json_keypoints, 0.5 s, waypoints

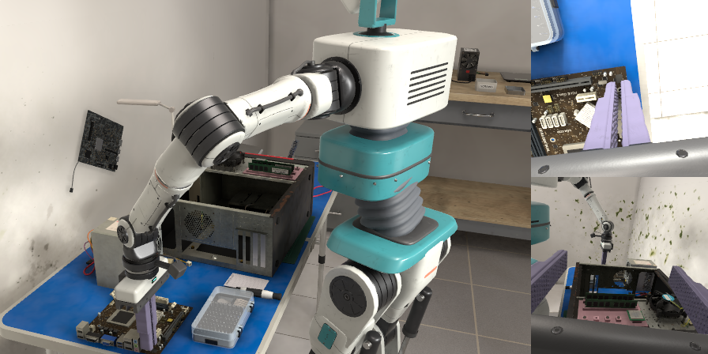R 450 -224 354, -24 97 0, 97 24 0, 128. L 199 560 25, 0 0 -100, -44 90 0, 6. Base. Camera -555 1032 739, 63 -68 -38, -73 -68 1
{"right": {"points": [478.4, -340.5, 353.6, 378.2, -241.3, 353.7, 522.0, -206.4, 353.7]}, "left": {"points": [199.7, 560.5, 144.7, 193.7, 572.0, 24.7, 204.9, 548.9, 24.7]}, "base": [0.0, 0.0, 0.000]}

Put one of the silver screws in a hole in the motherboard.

{"right": {"points": [478.4, -340.2, 353.4, 378.2, -241.0, 353.5, 522.0, -206.1, 353.5]}, "left": {"points": [199.1, 559.9, 139.3, 193.1, 570.9, 19.3, 203.9, 548.6, 19.3]}, "base": [-0.1, 0.0, 0.000]}
